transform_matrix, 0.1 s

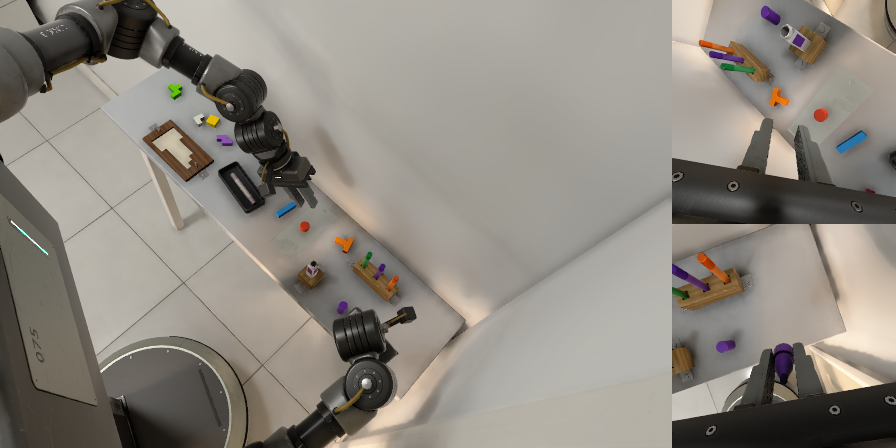R 558 -132 146, 35 2 -94, 23 -97 7, 21. L 556 204 159, 33 -45 -83, -57 61 -55, 26. Base. Camera 290 -240 1129, 28 34 -90, 89 -43 12
right matrix: 0.907 0.233 0.350 0.558 0.241 -0.970 0.021 -0.132 0.345 0.065 -0.936 0.146; gripper: 0.021
left matrix: -0.753 -0.567 0.333 0.556 -0.656 0.609 -0.446 0.204 0.050 -0.554 -0.831 0.159; gripper: 0.026
base: 0.000 0.000 0.000

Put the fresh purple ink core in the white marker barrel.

right matrix: 0.907 0.233 0.350 0.558 0.241 -0.970 0.021 -0.132 0.344 0.065 -0.937 0.146; gripper: 0.000
left matrix: -0.384 -0.840 0.383 0.578 -0.889 0.225 -0.399 0.157 0.249 -0.494 -0.833 0.160
